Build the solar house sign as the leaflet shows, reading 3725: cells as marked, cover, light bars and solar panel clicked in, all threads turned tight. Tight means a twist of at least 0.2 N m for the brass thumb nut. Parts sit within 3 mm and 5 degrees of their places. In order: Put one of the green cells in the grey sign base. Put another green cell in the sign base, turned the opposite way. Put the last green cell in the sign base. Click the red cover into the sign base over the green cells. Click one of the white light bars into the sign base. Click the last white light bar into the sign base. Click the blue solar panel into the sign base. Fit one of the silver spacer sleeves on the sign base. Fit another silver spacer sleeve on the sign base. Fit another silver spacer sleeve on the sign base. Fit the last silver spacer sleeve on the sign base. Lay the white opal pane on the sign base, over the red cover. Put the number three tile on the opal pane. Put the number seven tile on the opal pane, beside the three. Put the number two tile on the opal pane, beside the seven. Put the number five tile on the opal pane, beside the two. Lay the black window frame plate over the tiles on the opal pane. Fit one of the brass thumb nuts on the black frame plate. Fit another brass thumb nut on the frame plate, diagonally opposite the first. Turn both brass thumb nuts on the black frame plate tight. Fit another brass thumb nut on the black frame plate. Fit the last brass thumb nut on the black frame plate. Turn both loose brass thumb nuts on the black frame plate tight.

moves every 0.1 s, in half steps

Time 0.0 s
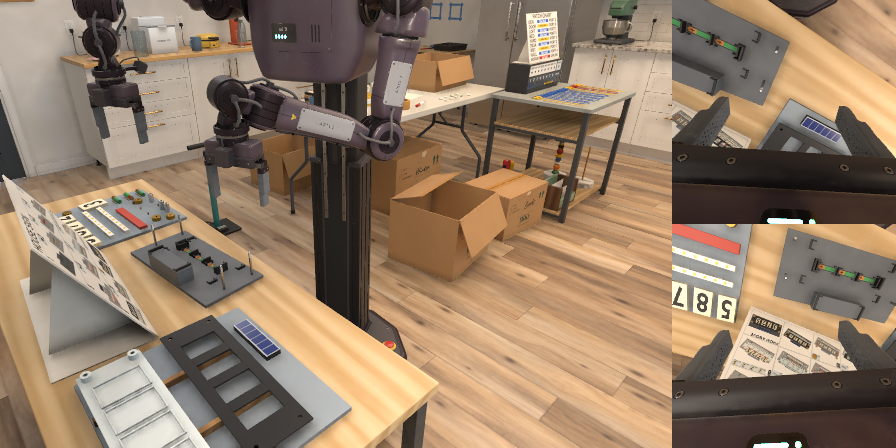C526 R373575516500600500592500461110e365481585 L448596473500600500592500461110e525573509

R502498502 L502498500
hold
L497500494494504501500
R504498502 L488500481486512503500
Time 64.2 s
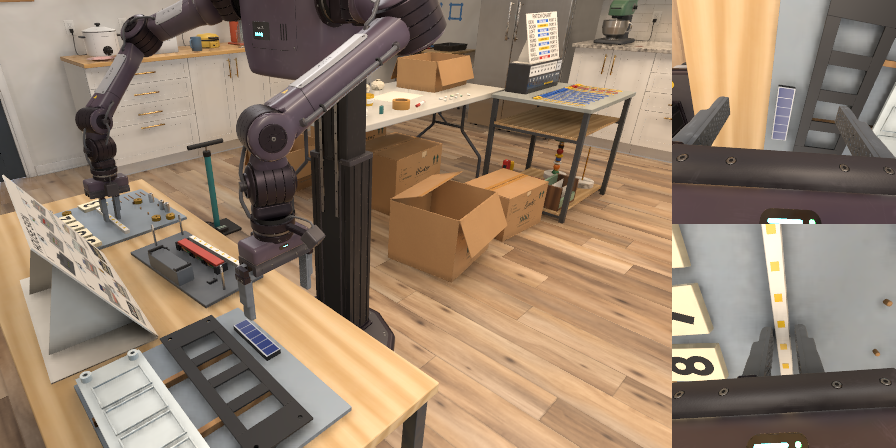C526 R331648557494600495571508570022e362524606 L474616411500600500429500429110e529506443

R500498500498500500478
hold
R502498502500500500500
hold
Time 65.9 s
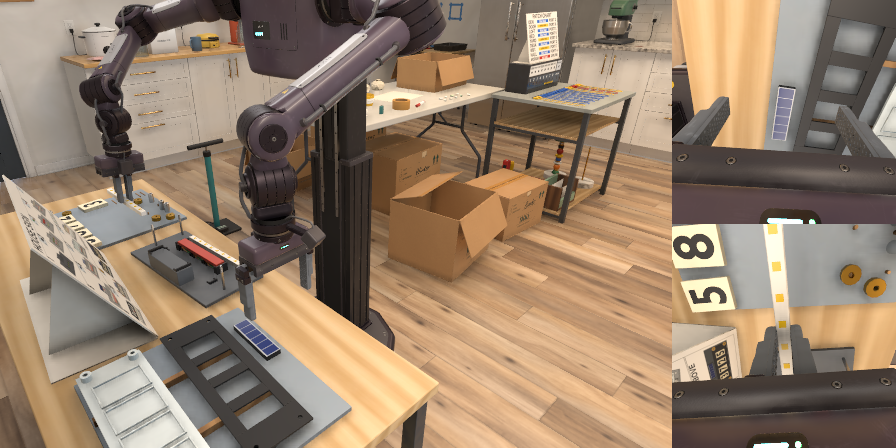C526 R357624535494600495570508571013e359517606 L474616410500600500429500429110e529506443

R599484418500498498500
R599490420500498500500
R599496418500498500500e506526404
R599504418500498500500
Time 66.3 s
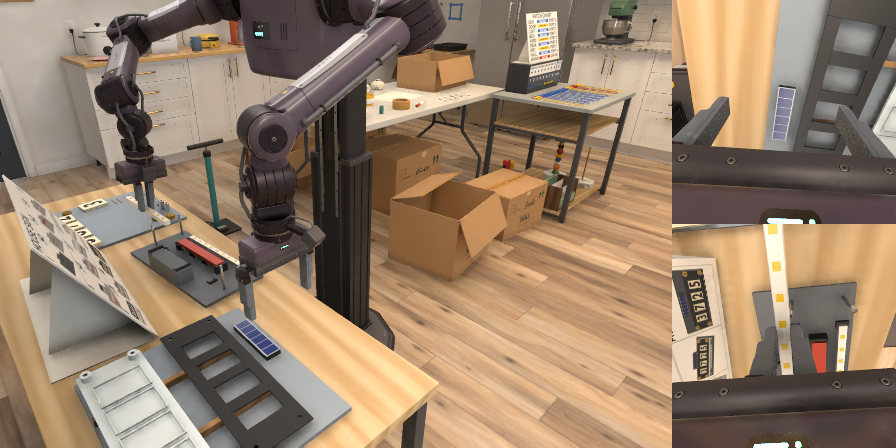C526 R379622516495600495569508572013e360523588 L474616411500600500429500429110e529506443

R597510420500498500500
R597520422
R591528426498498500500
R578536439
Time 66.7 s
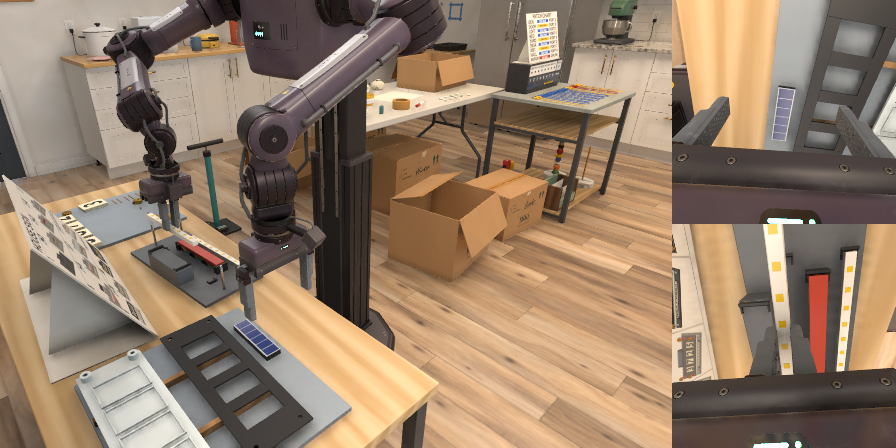C526 R399628499495600495568507573013e368532566 L475616410500600500429500429110e529506443

R558540455
R534540475500498500500
R513532491
R504518498498500500500
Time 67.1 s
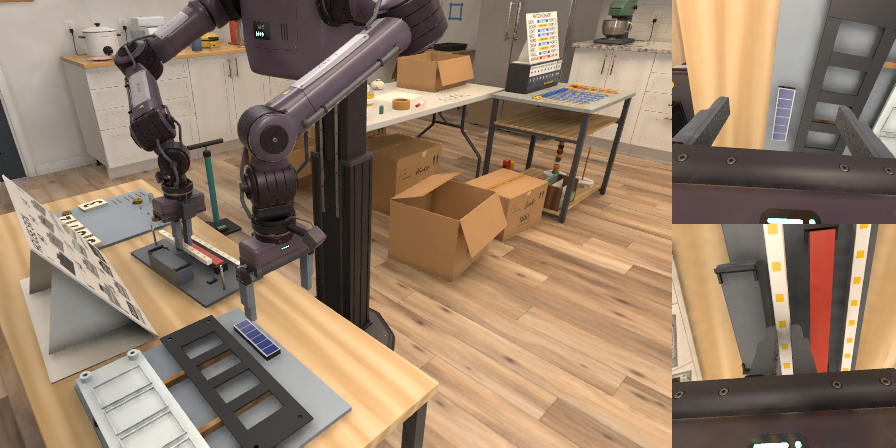C526 R406636493495600495567507574013e375537557 L475616410500600500429500429110e529506443

hold
hold
hold
hold
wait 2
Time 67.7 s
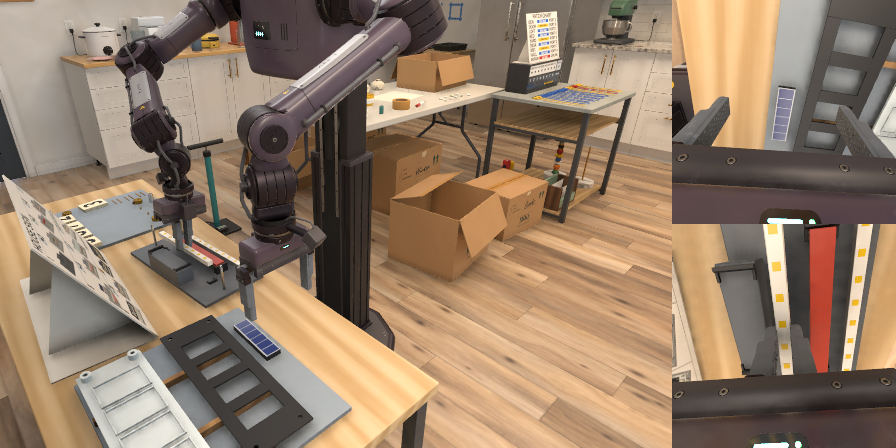C526 R406636493495600494567508574013e375537557 L475616410500600500429500429110e529506443

R497498506
hold
R498500504
hold
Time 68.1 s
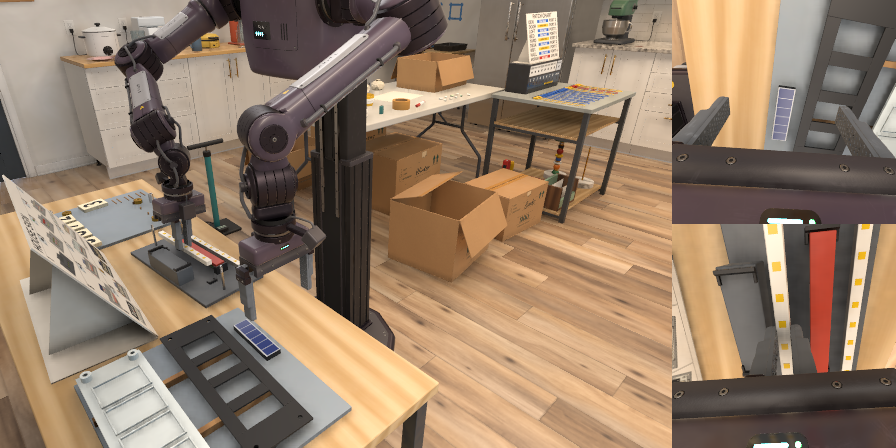C526 R405636494495600494567508574013e375537558 L475616410500600500429500429110e529506443

hold
R500514502
R500530500e511506487
R502534502
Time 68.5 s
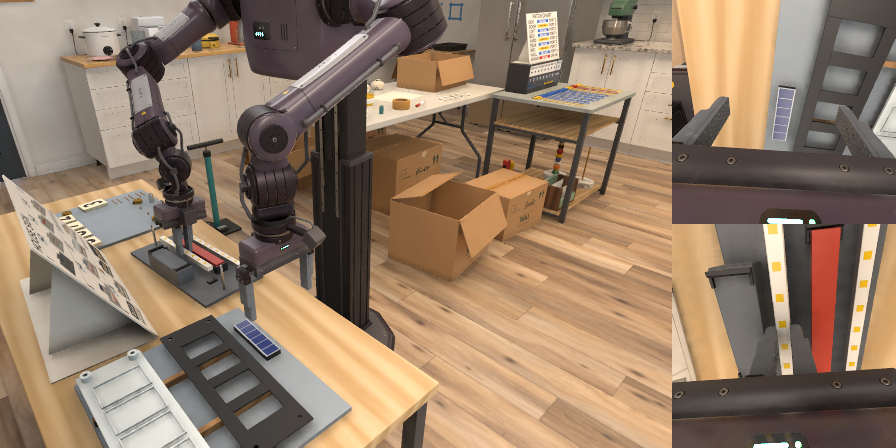C526 R405641493495600494567508574013e376538557 L475616410500600500429500429110e529506443

R500534502
R500534502
R500530504
R500516504
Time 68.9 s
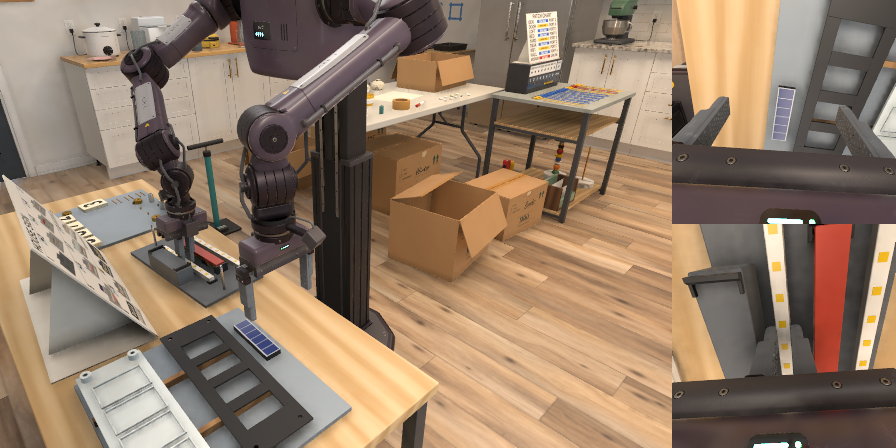C526 R405647493495600494567508574013e379541556 L475616410500600500429500429110e529506443

hold
hold
R500510502
R500516502
R500522504
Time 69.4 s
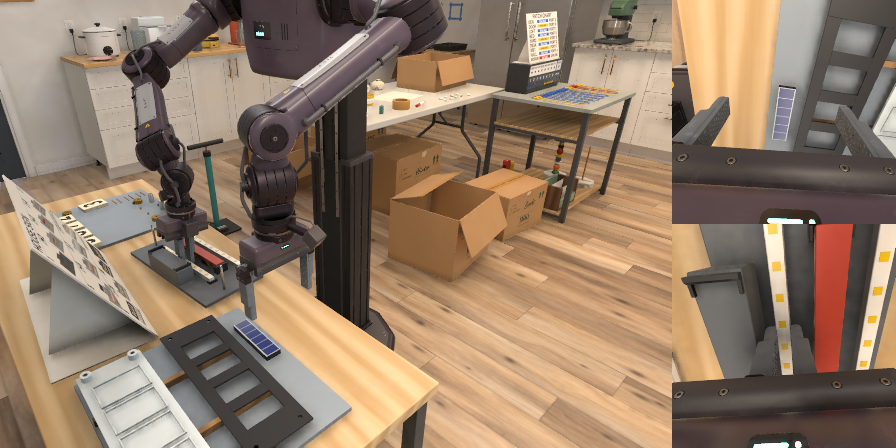C526 R405648493495600494567508574013e379541556 L475616411500600500429500429110e529506443

R500526504
R500526502
hold
R500518504
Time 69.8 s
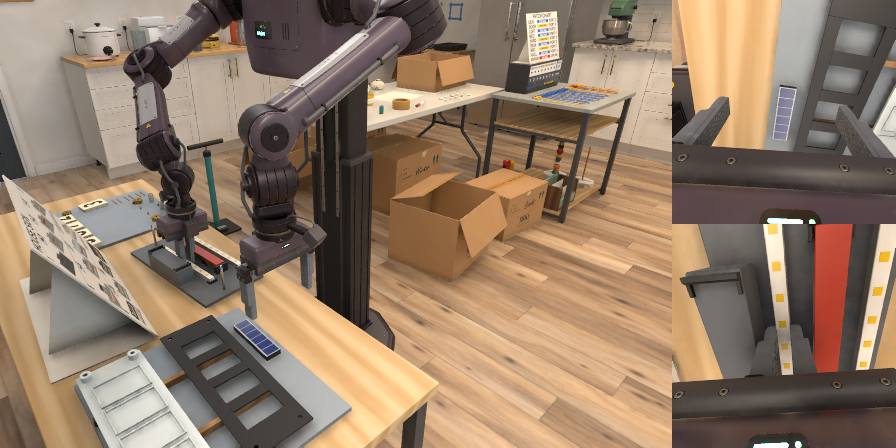C526 R405648493495600494567508574013e380541555 L475616411500600500429500429110e528507443

R500508504
R500500504
R500494502
R500492502
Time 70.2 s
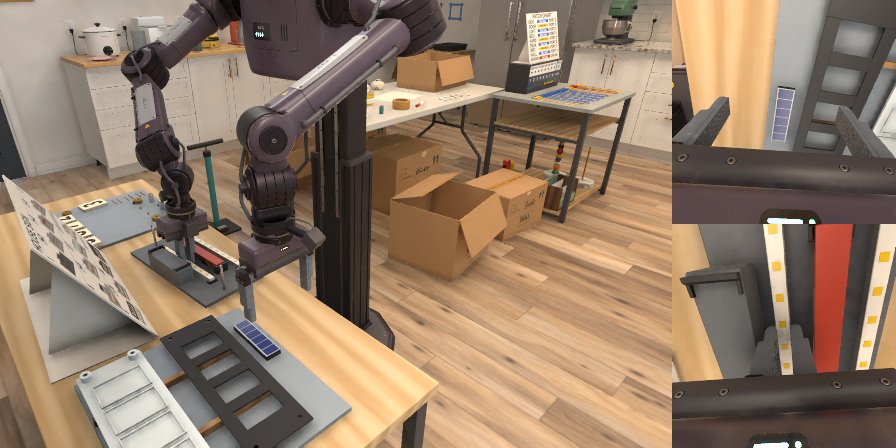C526 R405648493495600494567508574013e379542556 L474616410500600500429500429110e529507443

hold
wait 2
R500492502500500500510
R500492502500500500504
hold
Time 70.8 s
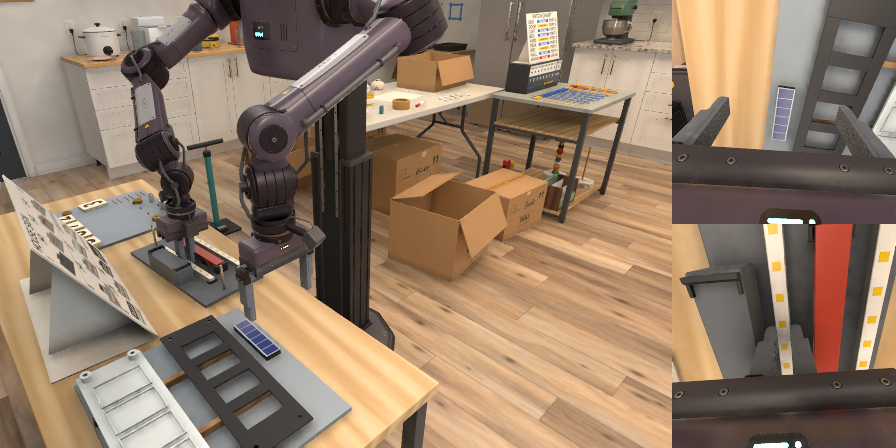C526 R405648493495600495567507574013e379541556 L474616410500600500429500429110e529506443

hold
hold
R496496500
hold
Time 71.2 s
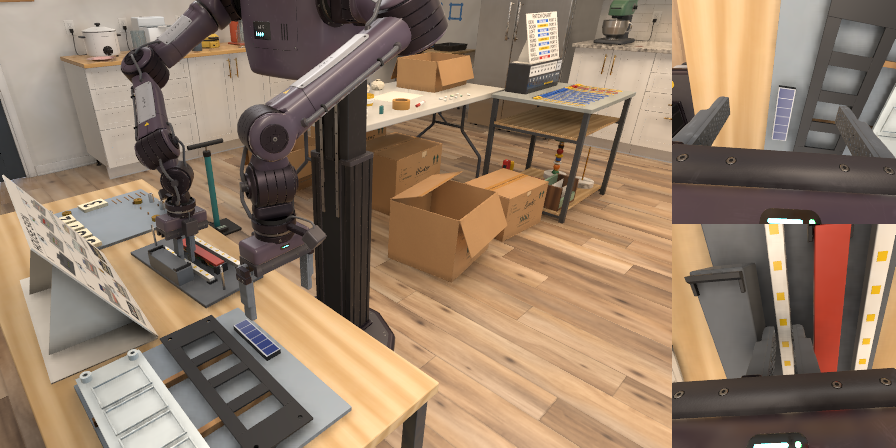C526 R405647493495600494567508574017e379541556 L475616410500600500429500429110e529506443

hold
hold
hold
hold
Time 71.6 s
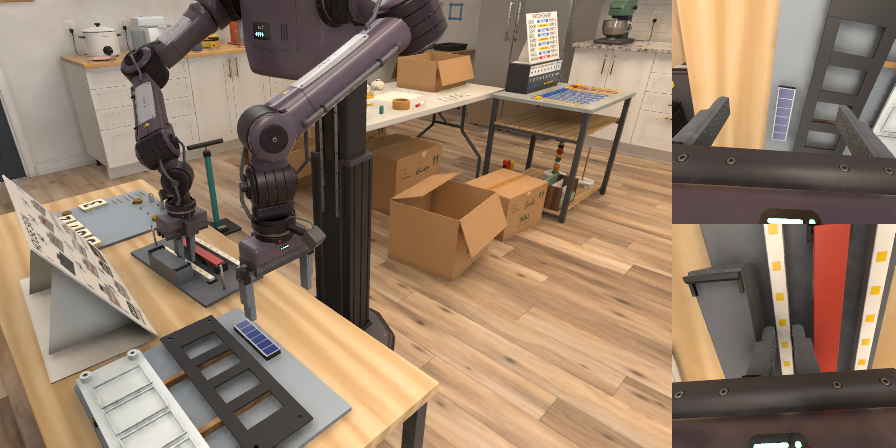C526 R405647493495600494567508574017e379541556 L475616410500600500429500429110e529506443

hold
R500500504
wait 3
R500476502 L500508504500500500490
R499450506 L495522508500502500468
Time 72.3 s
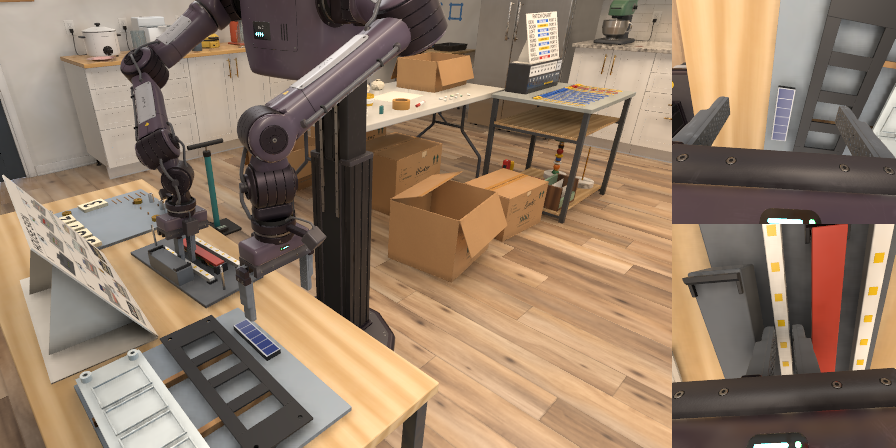C526 R405645494495600494567508574017e378541556 L475617410500600500429500429110e529507443

R488428523500504500500 L487534515
R474420546500508500503e454462540 L478542522500502500460
R455432578502514498500 L465542533500504500460
R441450603502520498504 L458538541498504500463
